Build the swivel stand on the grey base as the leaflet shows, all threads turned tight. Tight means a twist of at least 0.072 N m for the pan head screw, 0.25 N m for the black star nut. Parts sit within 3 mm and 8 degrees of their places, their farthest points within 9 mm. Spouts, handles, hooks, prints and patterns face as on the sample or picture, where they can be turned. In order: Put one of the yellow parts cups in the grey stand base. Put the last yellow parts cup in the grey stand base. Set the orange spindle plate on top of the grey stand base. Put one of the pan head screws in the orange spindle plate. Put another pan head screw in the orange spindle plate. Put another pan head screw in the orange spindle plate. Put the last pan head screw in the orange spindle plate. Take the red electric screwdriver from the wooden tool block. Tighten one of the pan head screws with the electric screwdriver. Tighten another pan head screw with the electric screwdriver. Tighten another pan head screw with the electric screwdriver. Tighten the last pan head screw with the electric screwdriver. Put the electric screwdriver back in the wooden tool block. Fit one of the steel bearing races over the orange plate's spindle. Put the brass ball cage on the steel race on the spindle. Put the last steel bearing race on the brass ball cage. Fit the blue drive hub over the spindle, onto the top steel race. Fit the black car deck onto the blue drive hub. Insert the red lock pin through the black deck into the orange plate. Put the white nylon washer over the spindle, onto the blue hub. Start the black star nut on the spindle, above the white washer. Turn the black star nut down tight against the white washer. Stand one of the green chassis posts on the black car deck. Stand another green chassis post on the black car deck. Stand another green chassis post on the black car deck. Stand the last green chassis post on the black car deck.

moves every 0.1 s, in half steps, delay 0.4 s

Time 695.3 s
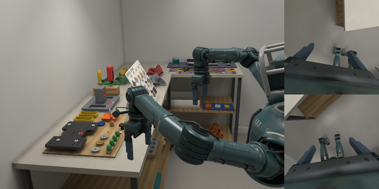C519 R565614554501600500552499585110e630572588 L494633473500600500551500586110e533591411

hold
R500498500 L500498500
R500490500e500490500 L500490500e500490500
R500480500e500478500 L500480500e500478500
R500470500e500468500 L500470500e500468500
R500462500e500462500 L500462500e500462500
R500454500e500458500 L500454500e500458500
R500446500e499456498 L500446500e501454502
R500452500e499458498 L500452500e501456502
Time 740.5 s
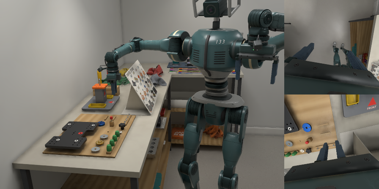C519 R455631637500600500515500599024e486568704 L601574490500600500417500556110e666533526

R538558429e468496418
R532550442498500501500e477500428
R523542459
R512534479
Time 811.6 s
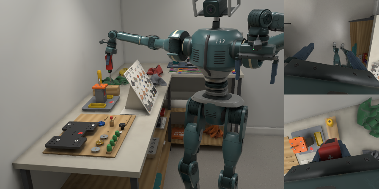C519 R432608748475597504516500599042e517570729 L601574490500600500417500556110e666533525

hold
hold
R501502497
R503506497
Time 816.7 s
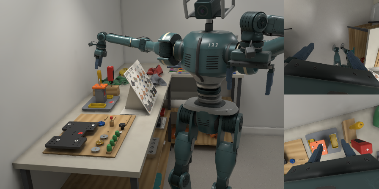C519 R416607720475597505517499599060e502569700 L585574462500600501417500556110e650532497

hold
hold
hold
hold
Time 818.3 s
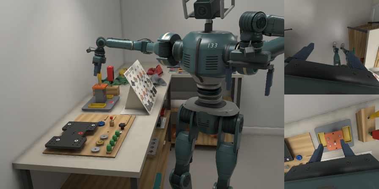C519 R420614692478597504517500599056e505572701 L584574461500600500417500556110e649532496

R515528395
R515528395499498496500
R514526397498498494500
R513526395
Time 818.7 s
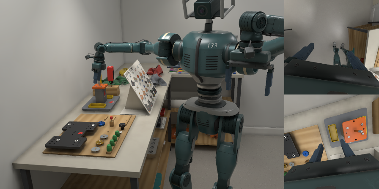C519 R423620669481598504517500598056e501573699 L584574461500600500418500557110e649532496

R515528395499500496500
R515528395499500496500e438496450
R515526395499500496500
R515526395499500496500
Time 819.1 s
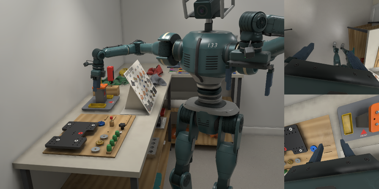C519 R426626646485599503517500599056e491571694 L584574461500600500417500557110e649532496

R515528395498500494500
R515526395
R515526395499500496500
R515526395499500496500
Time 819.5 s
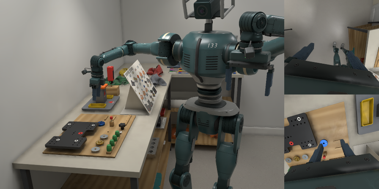C519 R429632623488599502517500599056e477569684 L584574461500600500417500556110e649533496

R515528395499500496500
R515528395499498496500
R515526395496498495500e470496398
R515526395e478498398
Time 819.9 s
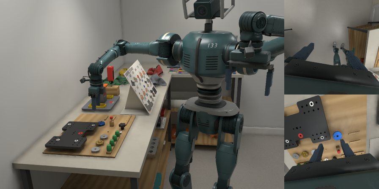C519 R432638600491600502517499599056e464565667 L584574461500600500417500557110e649532496

R516526397499500496500e486504395
R515526395499500496500e495512392
R515526395499500496500e503518396
R517528394499500496500e512524398
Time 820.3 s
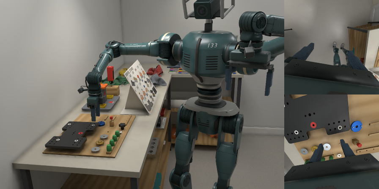C519 R435644577495600501516500599056e456564645 L584574461500600500418500557110e649532496

R516528398497500497500e519522400
R512534425497500497500e520524423
R505542456
R501538483
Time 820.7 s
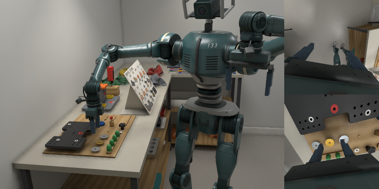C519 R438650555498600501517499599056e454566622 L584574461500600500417500556110e649533496

R501526496
R500514500
hold
hold
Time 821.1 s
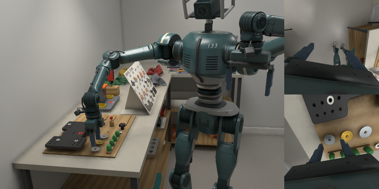C519 R441658538500600500517500599056e458572604 L585574461500600500417500557110e649533496

hold
hold
R494504500500500500494
R489512499
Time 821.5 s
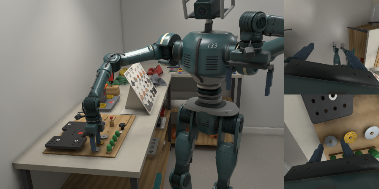C519 R441662537500600500517500599056e459575603 L584574461500600500417500557110e649533496

R493516498
R497516499
R500510500
hold
R500500500
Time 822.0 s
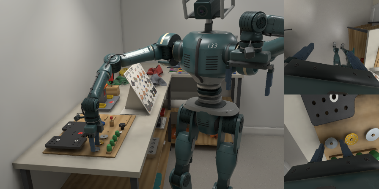C519 R439663537500600500517500599050e459575602 L584574461500600500417500557110e649533496

R500500500500498500474
hold
hold
hold
hold
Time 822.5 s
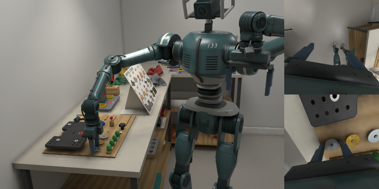C519 R439665537500600500517500599050e459577601 L584574461500600500417500557110e649533496

hold
R500492500
R499482504
R498464520
R494450542
R488448569
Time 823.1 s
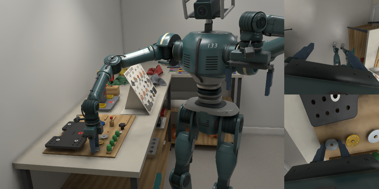C519 R439665537500600500516500599041e459577601 L584574461500600500417500557110e649533496

R487458592e478462591
R486466603e485470599
R487470605
R487472605
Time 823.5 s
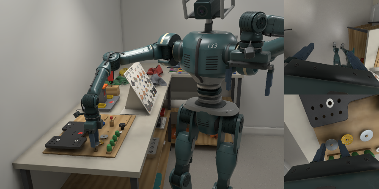C519 R439658541500600500516501599041e457572608 L584574461500600501418500557110e649533496

R487472605502500499500
R485470605
R485472605
R487472605
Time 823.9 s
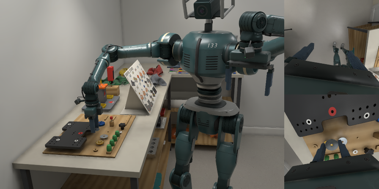C519 R436650563500600499516501599041e454566630 L584574461500600501417500557110e649532496

R487472605
R487472605
R487472605
R487472605
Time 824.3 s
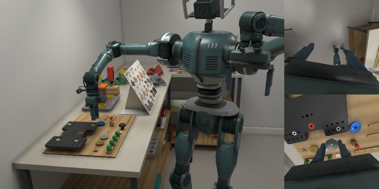C519 R433643585500600499516501599041e458565652 L584574461500600501417500557110e649533496

R486472603e555518567
R486472603
R487472605
R487472605
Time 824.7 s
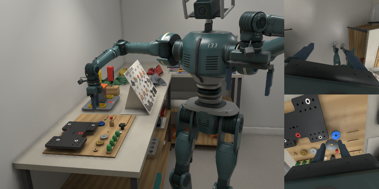C519 R431637608500600500516500599041e467566672 L584574461500600501417500557110e649533496

R487472605
R487472605
R485472605e540510527
R486472603
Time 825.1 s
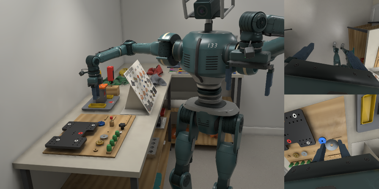C519 R428631631500600500516501599041e479570685 L584574461500600501417500557110e649533496

R486472603
R486472603
R486472603500500500500
R487476605
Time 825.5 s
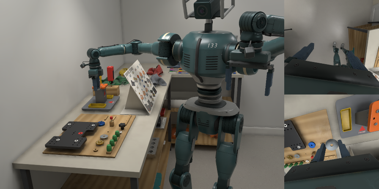C519 R425625654499600500516500599041e489571693 L584574461500600500417500557110e649532496

R488482602e503496503
R490492587
R491502566
R492514536
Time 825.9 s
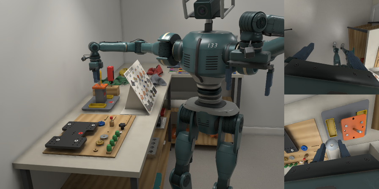C519 R423618677500600500516500599041e495571696 L584574461500600500418500557110e649532496

R497520511
R500514500
hold
hold
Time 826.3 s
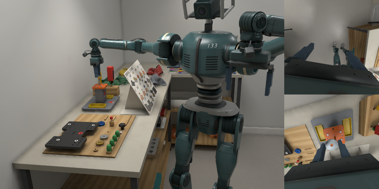C519 R421616696500600500516500599041e495570696 L584574461500600500417500557110e649533496

hold
hold
R506504500
R513508500
R511510501
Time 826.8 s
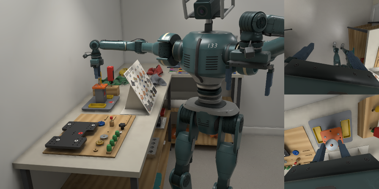C519 R420619697499600500516500599041e495570696 L584574461500600500417500557110e649533496

R504510501
R500510500
R500510500500498500500
R500506500
R500502500
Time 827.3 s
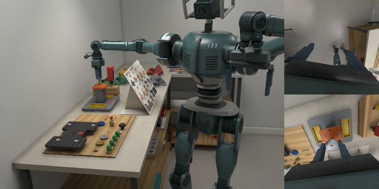C519 R422620697499600500516500599041e497571697 L584574461500600500418500557110e649533496

hold
hold
R500516500
R500532500
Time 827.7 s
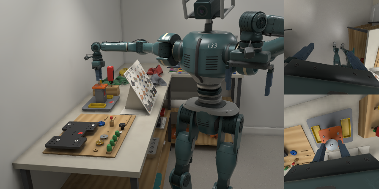C519 R422622697499600500515500599041e497571697 L584574461500600500418500557110e649533496

R500540500
R500540500
R500532500e501518497
R500520500e499514498
R500510500
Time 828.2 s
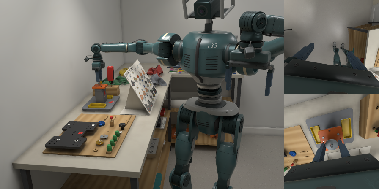C519 R422626697499600500515500599041e497572697 L584574461500600500418500557110e649533496

hold
hold
hold
hold
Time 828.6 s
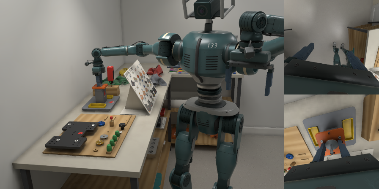C519 R422633697499600500515500599041e497575697 L584574461500600500418500557110e649533496

R500502500500500500510
R500502500500500500509
hold
hold
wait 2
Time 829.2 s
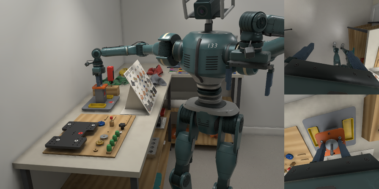C519 R422633697499600500515500599046e497575697 L585574461500600500418500557110e649533496

R499494498
R499482498
R499456498
R501434496500500500506
R505432475
R507446450
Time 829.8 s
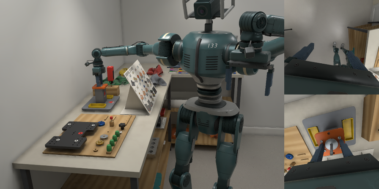C519 R422633697499600500515500599050e497575697 L584574461500600500417500557110e649533496

R509474424
R512502406
R516520398
R516526398e487514492
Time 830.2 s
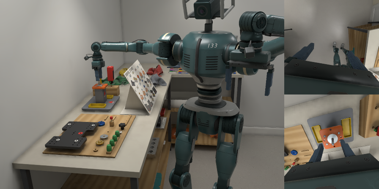C519 R422621695499600500515500599056e497571697 L585574461500600500417500557110e649533496

R514530399
R514530397
R514530399500502500500
R514530399
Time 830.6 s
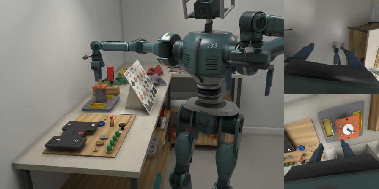C519 R425619676499600500515500599056e497571697 L584574461500600500417500557110e649533496

R514530399
R514530399
R514530399e449494459
R514530399e448494454
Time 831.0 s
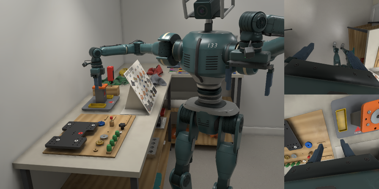C519 R428626654499600500515500599056e491572694 L584574461500600500417500557110e649532496

R514528399e446490448
R514528399
R514530399
R514530399
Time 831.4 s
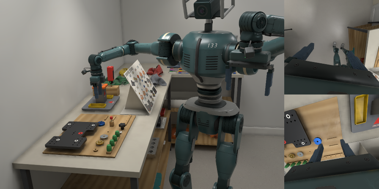C519 R431632632500600500516500599056e481570687 L584574461500600500417500557110e649532496

R514530399
R514530399
R515530401e458490408
R514528399e468492405
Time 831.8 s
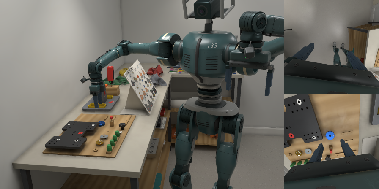C519 R434639610500600500516500599056e469567674 L584574461500600500417500556110e649533496

R514528399e473498400
R516530398e481504399
R516530398e489506399
R515530403
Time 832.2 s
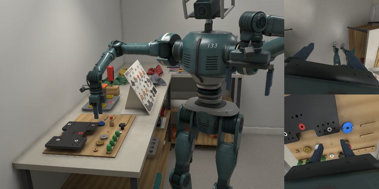C519 R437646588500600500516500599056e458565655 L584574461500600500418500557110e649532496

R511532421
R507534443
R504530472
R501524491
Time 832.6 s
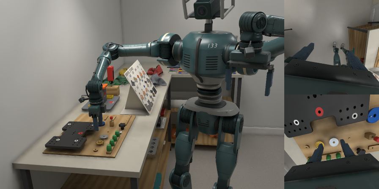C519 R440652566500600500516500599056e454565632 L584574461500600500417500556110e649533496

R500514500
hold
hold
hold
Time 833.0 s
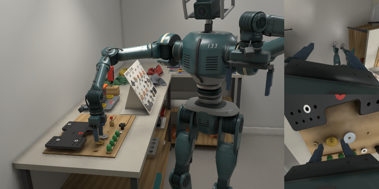C519 R442659553500600500516500599056e454569618 L584574461500600500417500557110e649533496

hold
R501512502499500498494
R503520503
R503520501
R500512500
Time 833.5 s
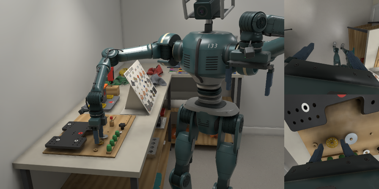C519 R442661553500600500516500599056e455570617 L584574461500600500418500557110e649533496

hold
R500502500
R500502500500500500474
hold
